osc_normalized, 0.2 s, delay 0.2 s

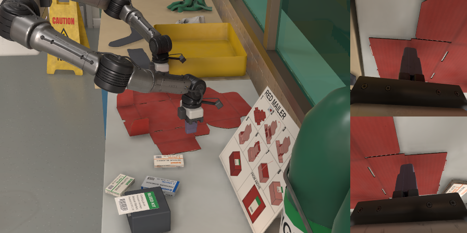R 611 -266 844, 0 0 -100, 29 -96 0, 0. L 523 122 843, -1 0 -100, 15 -99 0, 0. Camera 413 -1868 1827, 8 86 -50, 100 -8 1

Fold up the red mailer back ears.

[0.047, 0.004, -0.005, 0.000, 0.000, 0.000, 0.99, 0.046, 0.016, -0.008, 0.000, 0.000, 0.000, 0.99]
